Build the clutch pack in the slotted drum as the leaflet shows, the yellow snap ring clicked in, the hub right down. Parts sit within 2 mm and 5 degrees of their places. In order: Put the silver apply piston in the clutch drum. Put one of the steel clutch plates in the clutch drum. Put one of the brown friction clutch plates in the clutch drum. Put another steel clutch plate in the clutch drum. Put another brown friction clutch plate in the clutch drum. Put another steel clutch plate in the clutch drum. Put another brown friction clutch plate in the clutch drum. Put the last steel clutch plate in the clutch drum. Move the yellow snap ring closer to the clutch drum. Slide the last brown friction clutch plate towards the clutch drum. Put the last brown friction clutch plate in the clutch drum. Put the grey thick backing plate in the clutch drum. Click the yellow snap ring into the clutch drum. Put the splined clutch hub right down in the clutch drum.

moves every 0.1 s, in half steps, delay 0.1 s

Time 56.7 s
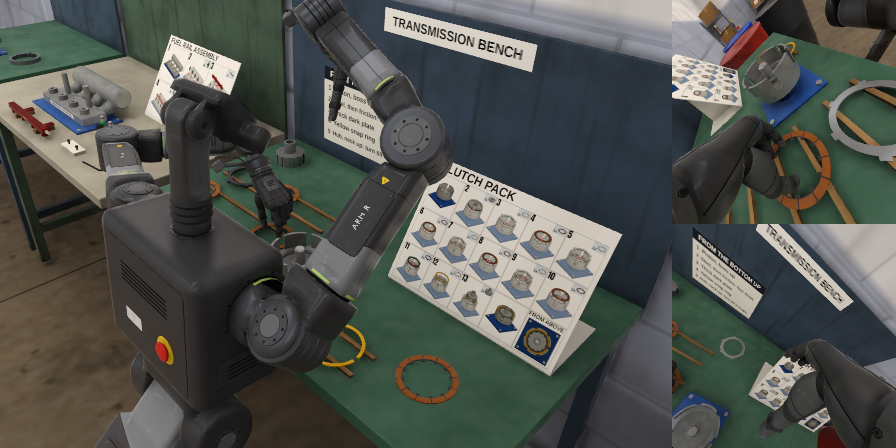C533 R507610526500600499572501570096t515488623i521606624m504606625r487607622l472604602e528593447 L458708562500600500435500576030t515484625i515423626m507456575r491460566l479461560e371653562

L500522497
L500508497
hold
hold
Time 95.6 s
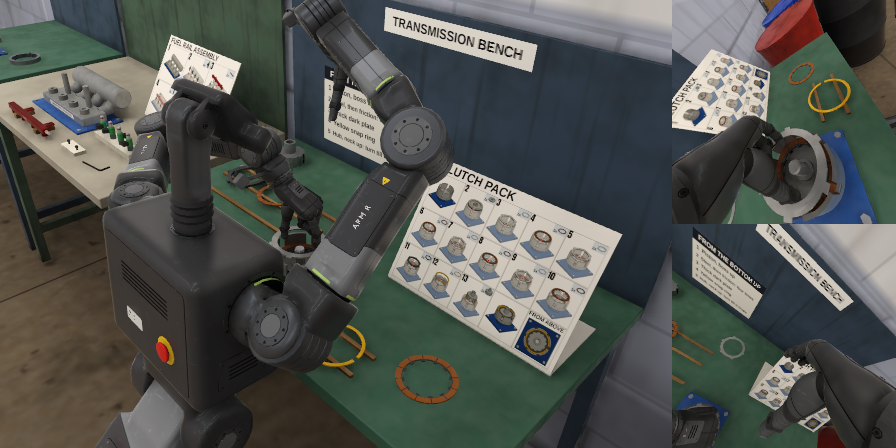C533 R507610526500600499572501570096t515488623i521606624m504606625r487607622l472604602e528593447 L480684516501600500411500545046t508500625i516419626m505460564r491462559l479462554e394647569

hold
hold
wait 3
L498498497
hold
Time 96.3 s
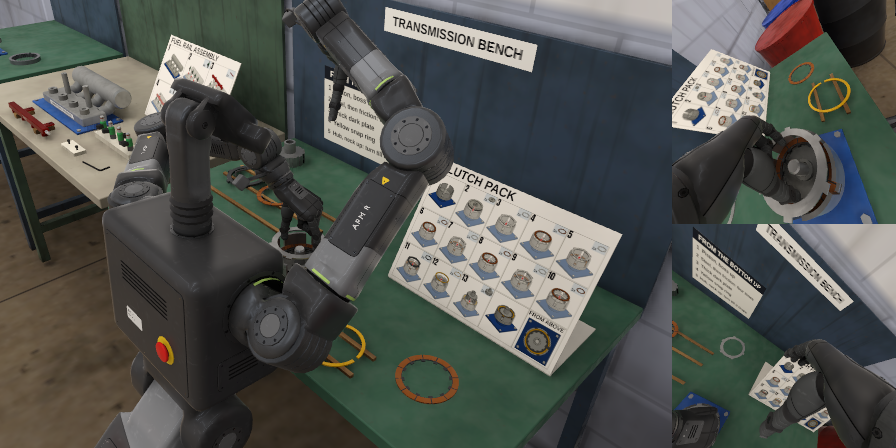C533 R507610526500600499572501570096t515488623i521606624m504606625r487607622l472604602e528593447 L480684516501600500411500545046t508500625i516419626m505460564r491462559l479462554e394648569

L499498496
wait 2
L500502497500498497500
L500506497500496497500
L500512497502496496500
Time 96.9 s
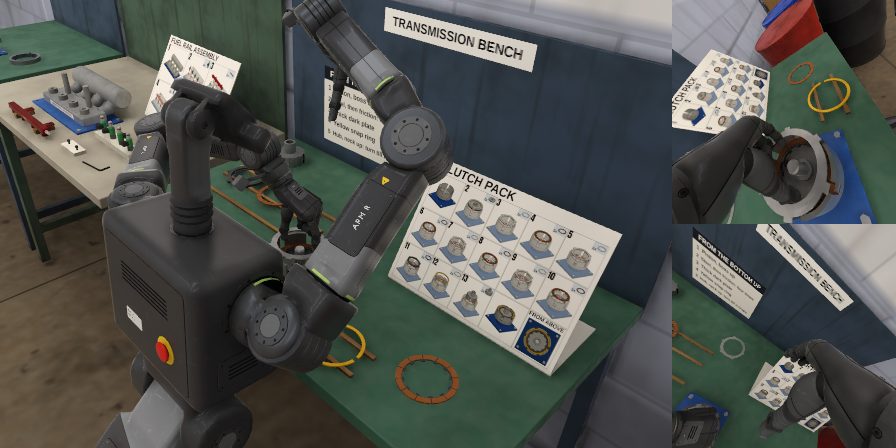C533 R507610526500600499572501570096t515488623i521606624m504606625r487607622l472604602e528593447 L480685516502600501410501544046t508500625i516419626m505460564r491462559l479462554e393648569

L503514498502496496500e494502499
L502514499e496502498
L500512497e493502500
L500516497
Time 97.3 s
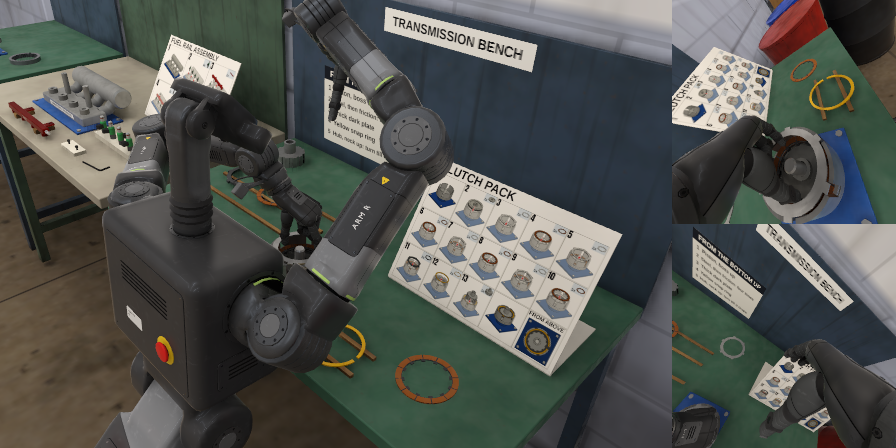C533 R507610526500600499572501570096t515488623i521606624m504606625r487607622l472604602e528593447 L480688516504600501409503542046t508500625i516419626m505460564r491462559l479462554e393649569

L500518497
L500520497
L499516496
hold
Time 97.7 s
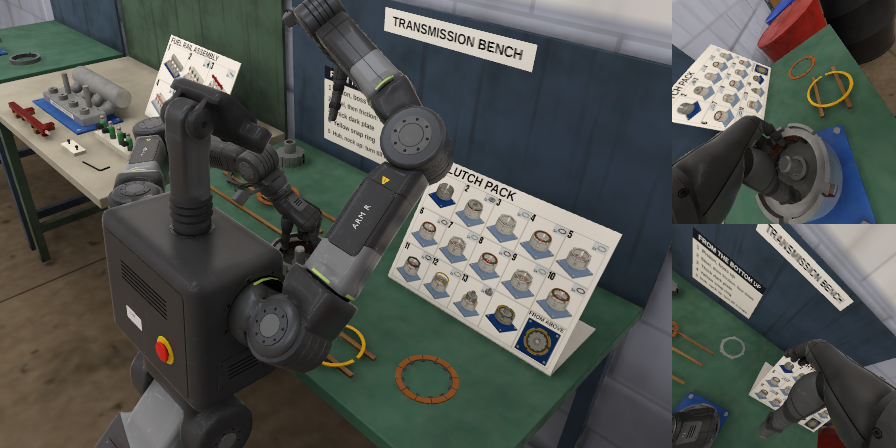C533 R507610526500600499572501570096t515488623i521606624m504606625r487607622l472604602e528593447 L481692516504600501409503542046t508500625i516419626m505460564r491462559l479462554e392651569

L500500497
hold
hold
Lt506503500i499501499m501497510r499498507l500499505
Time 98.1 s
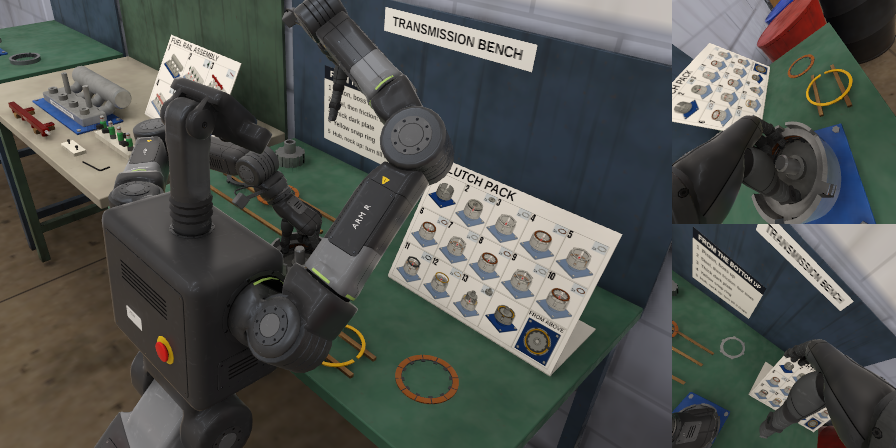C533 R507610526500600499572501570096t515488623i521606624m504606625r487607622l472604602e528593447 L481693516504600501409503542046t508500625i516419626m505460564r491462559l479462554e392651569

Lt506498500i499503499
Lt506494499i499504499
Lt503492500
Lt501492499
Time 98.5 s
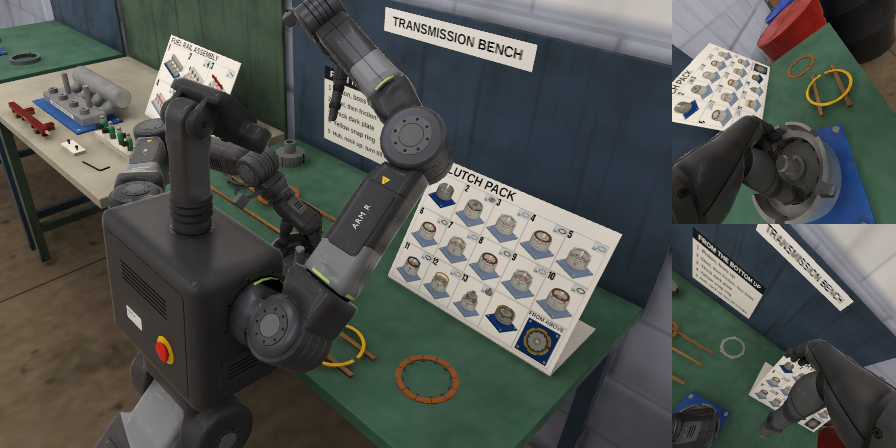C533 R507610526500600499572501570096t515488623i521606624m504606625r487607622l472604602e528593447 L481693516504600501409503542042t514497625i515422625m506457574r490460566l479461559e392651569

Lt500490500
Lt500490500
Lt500492500i501510499
Lt502474495i504529492m500500498r500499498l500499498
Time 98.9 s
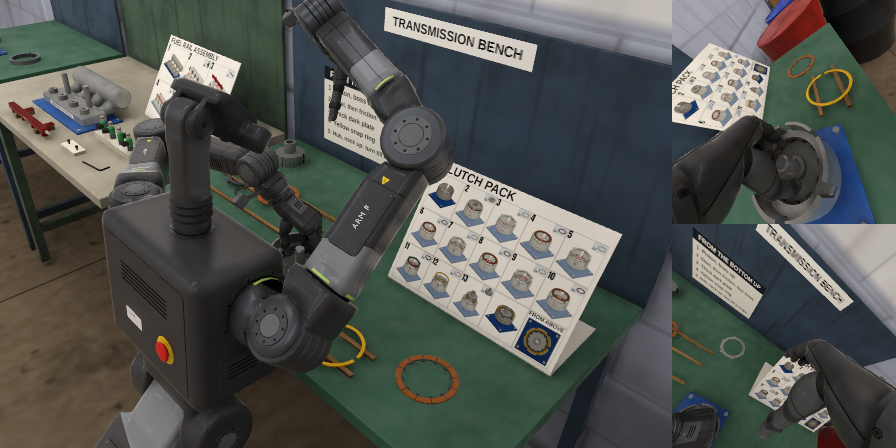C533 R507610526500600499572501570096t515488623i521606624m504606625r487607622l472604602e528593447 L481693516504600501409503542031t515486625i515423625m506457574r490460566l479461559e392651569

Lt500498500i500499500m500500501r500499500l500500501
Lm500500501r500500501l500500501
L500486497t500507501i498481504
L500474500t500504500i499493501
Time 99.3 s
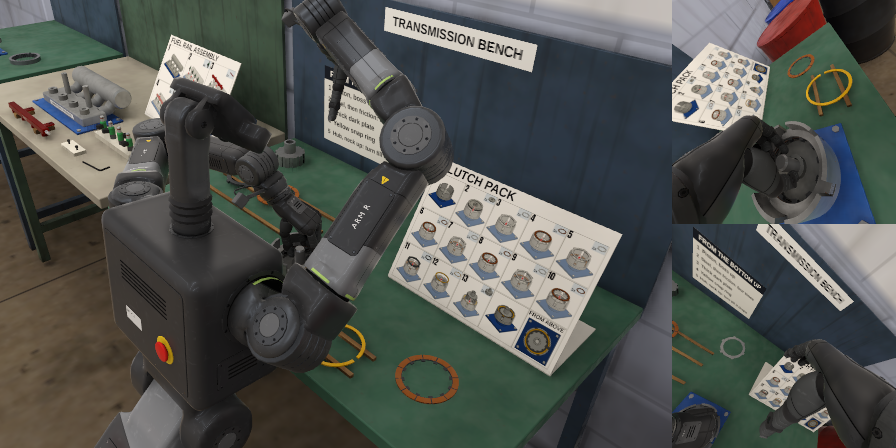C533 R506610526500600499572501570096t515488623i521606624m504606625r487607622l472604602e528593447 L480693516504600501409503542024t515481624i515427625m506457574r490460566l478461560e392651569

L497456512t500501500
L493448530
L485456559
L480476583498502501500
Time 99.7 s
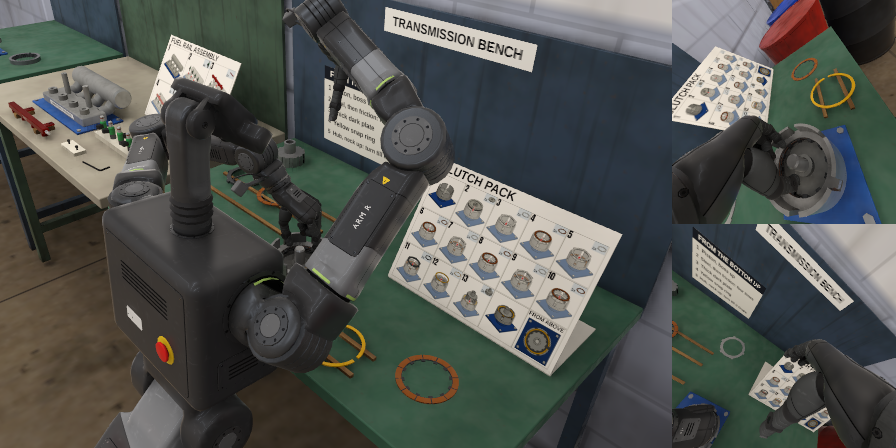C533 R507610526500600499572501570096t515488623i521606624m504606625r487607622l472604602e528593447 L480684521504600501409503542028t515483625i515423626m506457574r490460566l478461560e387648568

L476490601
L476498607
L477504608501502502500
L476510607
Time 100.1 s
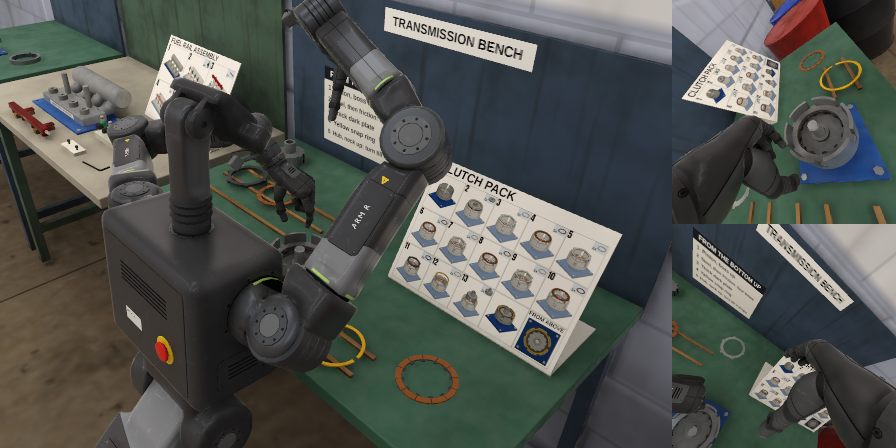C533 R506610526500600499572501570096t515488623i521606624m504606625r487607622l472604602e528593447 L474683542503600500410503543028t515483625i515423625m506457574r490460566l478461560e377649565

L477516608501502502500
L477520608e485502494
L476522604500502503500e493500498
L476520607
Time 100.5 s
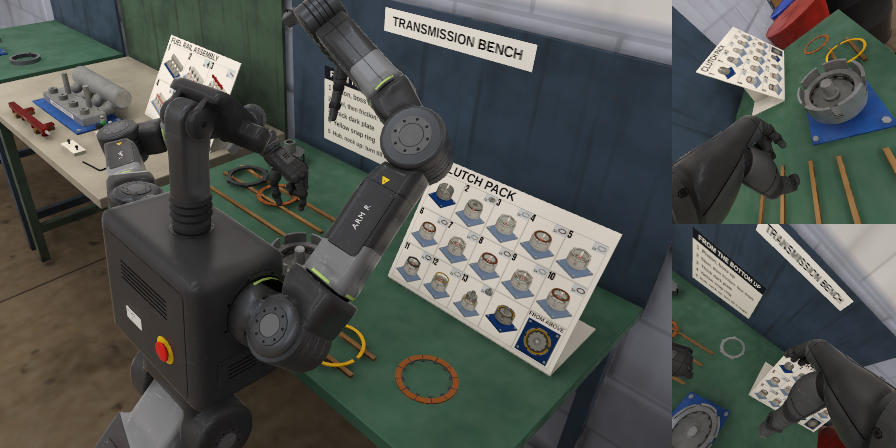C533 R507610526500600499572501570096t515488623i521606624m504606625r487607622l472604602e528593447 L470687564503600500410502544028t515483625i515423625m506457574r490460566l478461560e373650563

L476522607
L477522605502502503500
L476522604
L476522604501502502500
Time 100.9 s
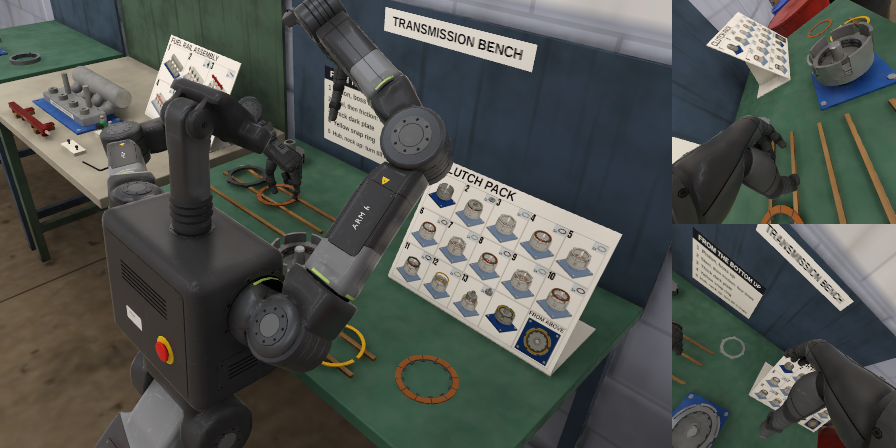C533 R507610526500600499572501570096t515488623i521606624m504606625r487607622l472604602e528593447 L464692586501600500411501545028t515483625i515423626m506457574r490460566l478461560e377652565

L476522604
L478522597501502502500
L482524582e552500513
L486524561
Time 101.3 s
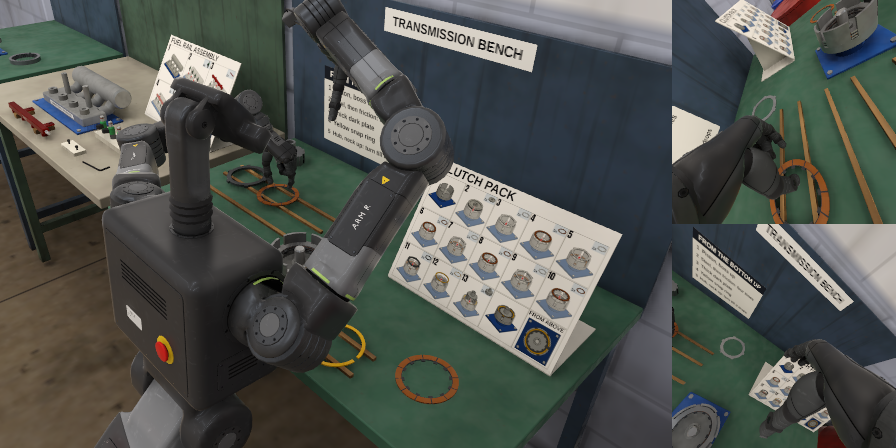C533 R507610526500600499572501570096t515488623i521606624m504606625r487607622l472604602e528593447 L459697607501600499411501546028t515483625i515423626m506457574r490460566l478461560e387654568

L492522536
L497520515
hold
hold
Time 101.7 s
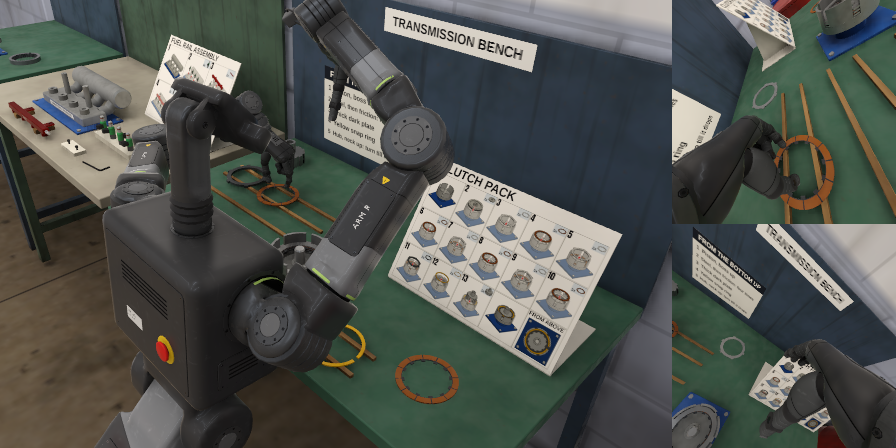C533 R507610526500600499572501570096t515488623i521606624m504606625r487607622l472604602e528593447 L458702615500600500411501546028t515483625i515423625m506457574r490460566l478461560e392655568

hold
hold
hold
L499508496t500501500i500499500
L499518496
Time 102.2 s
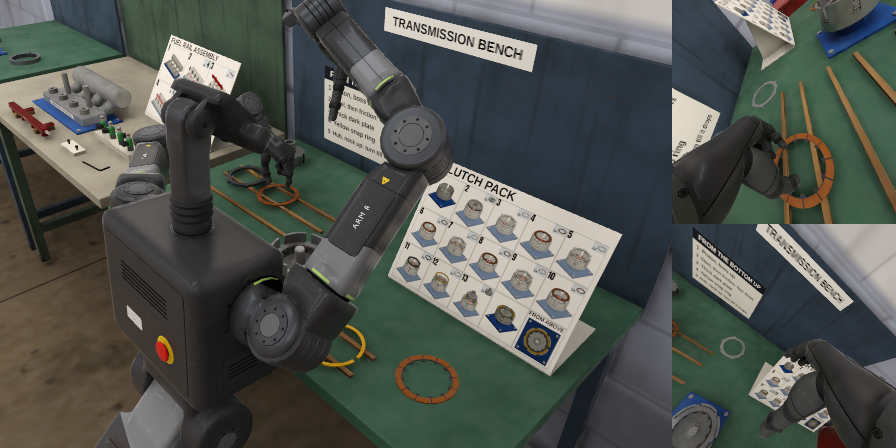C533 R507610526500600499572501570096t515488623i521606624m504606625r487607622l472604602e528593447 L458702615500600500411500546028t515483625i515423625m506457574r490460566l478461560e391655568

L499532496
L500538497
L502534496
L502522496
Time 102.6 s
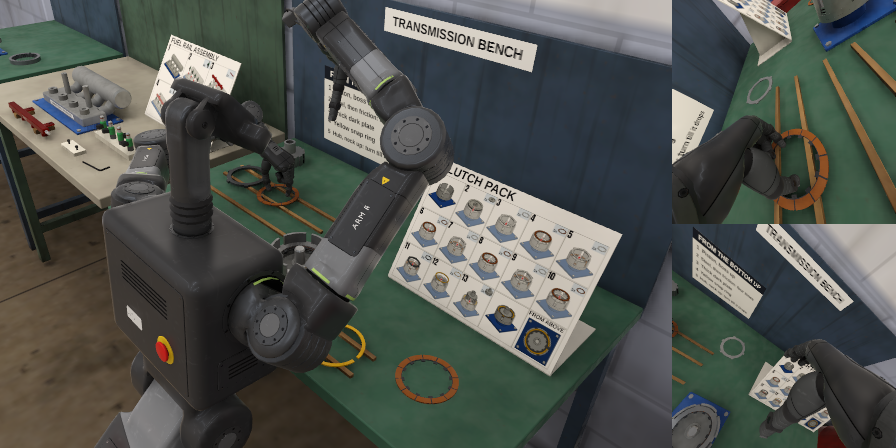C533 R507610526500600499572501570096t515488623i521606624m504606625r487607622l472604602e528593447 L458710614500600500411500546029t515484625i515422625m506457574r490460566l478461560e392658568

L500508497
hold
hold
hold
Lt497517500i498485500m499503490r500502492l501501494
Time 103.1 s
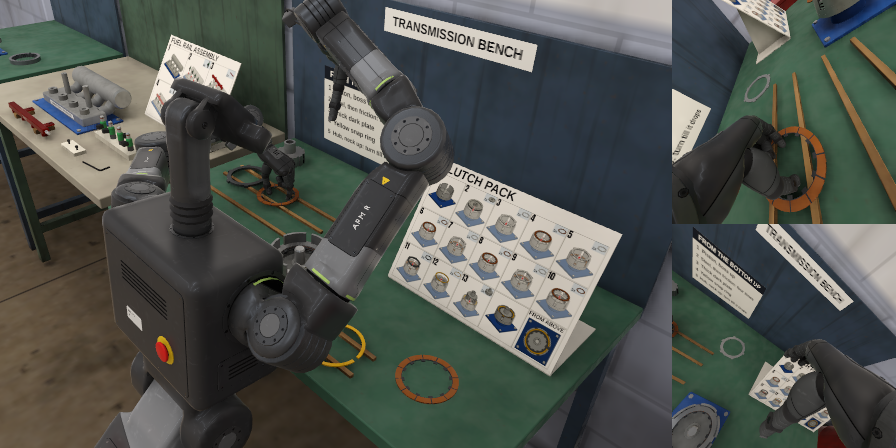C533 R507610526500600499572501570096t515488623i521606624m504606625r487607622l472604602e528593447 L458711614500600500411500546029t515484625i515422625m506457574r490460566l478461560e392659568

Lt496526499
Lt495528497i497478497
Lt495528493i497478495
Lt496535486i498478496
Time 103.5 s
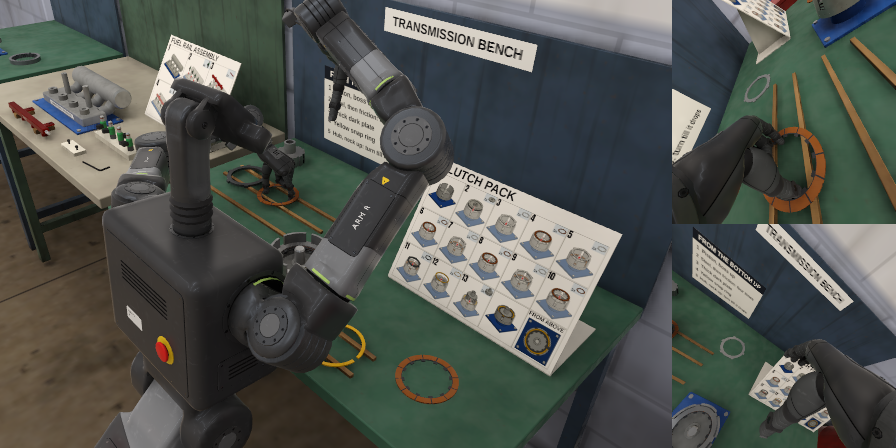C533 R507610526500600499572501570096t515488623i521606624m504606625r487607622l472604602e528593447 L458711614500600500411500546044t511496626i513416626m505460565r490462559l479462554e392659568

Lt497536486
L500500497501500502500t498536485i500478496
Lt495532486i502478497
hold
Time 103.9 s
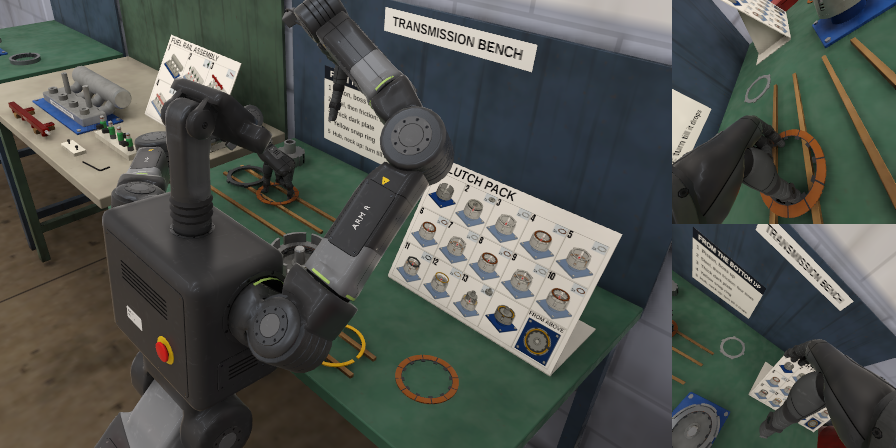C533 R507610526500600499572501570096t515488623i521606624m504606625r487607622l472604602e528593447 L458711614501600500411501546047t509502625i513421626m505460564r490462559l479462554e392659568

hold
L498492497
L497480492501502502500
L503462475501504502500
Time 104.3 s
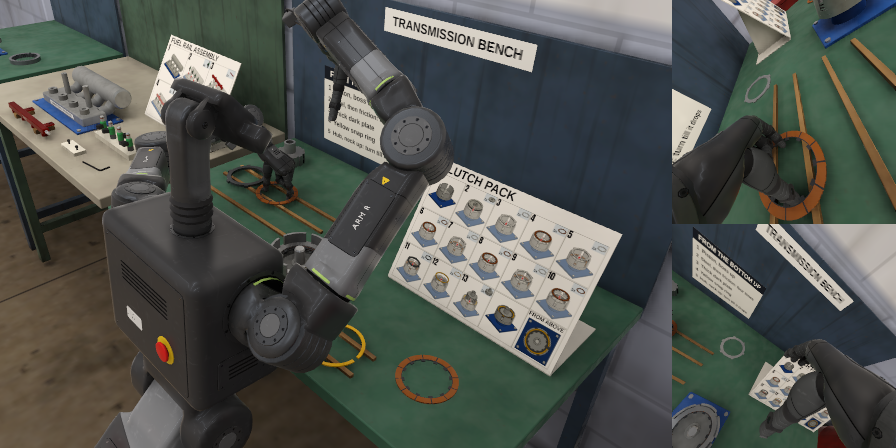C533 R507610526500600499572501570096t515488623i521606624m504606625r487607622l472604602e528593447 L458710614500600500412500547047t506504624i515423627m505460564r490462559l479462554e391658568

L509450453500508500500
L516450425500512500500
L520454404500514500500e462482493
L522458393500516500500e464482492
